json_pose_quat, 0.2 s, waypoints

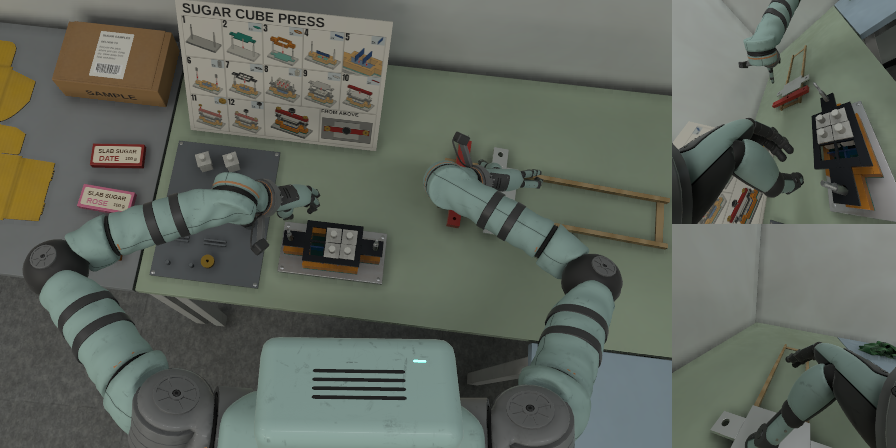R 555 -305 119, 56 -30 -77, -27 -95 17, 81, tips 12 -17 100, 17 93 103, 3 96 102. L 437 106 153, 1 -1 -100, -51 86 -1, 25, tips 12 -20 104, 20 -58 105, 5 -58 105. Base. Camera 83 21 1234, 29 1 -96, 4 -100 0
{"right": {"position": [0.555, -0.305, 0.119], "rotation": [0.124, 0.935, -0.105, 0.316], "gripper": 0.081, "thumb": [0.012, -0.017, 0.100], "index": [0.017, 0.093, 0.103], "middle": [0.003, 0.096, 0.102]}, "left": {"position": [0.437, 0.106, 0.153], "rotation": [0.005, -0.266, 0.964, -0.006], "gripper": 0.025, "thumb": [0.012, -0.020, 0.104], "index": [0.020, -0.058, 0.105], "middle": [0.005, -0.058, 0.105]}, "base": [0.000, 0.000, 0.000]}

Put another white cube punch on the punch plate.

{"right": {"position": [0.556, -0.305, 0.119], "index": [0.017, 0.096, 0.101]}, "left": {"position": [0.473, 0.145, 0.161], "rotation": [0.005, -0.295, 0.955, -0.006], "thumb": [0.013, -0.020, 0.104], "index": [0.021, -0.058, 0.105]}}
